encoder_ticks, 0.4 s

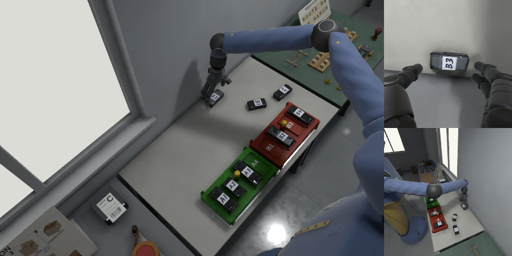R joints 92 33 -111 72 -68 4 32, 943 -297 71, 8 1 -100, -15 99 0, 118, tips 0 -71 177, 15 70 178, -15 69 178. Torso joints 752. Base. Camera 153 425 1402, 44 -31 -84, -64 -76 -6
3094,2423,789,2873,1278,2098,2413,118,0,-71,177,15,70,178,-15,69,178,752,0,0,2048

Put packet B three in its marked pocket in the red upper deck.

3073,2417,787,2860,1291,2091,2419,118,0,-71,177,15,69,177,-15,70,178,755,0,0,2048
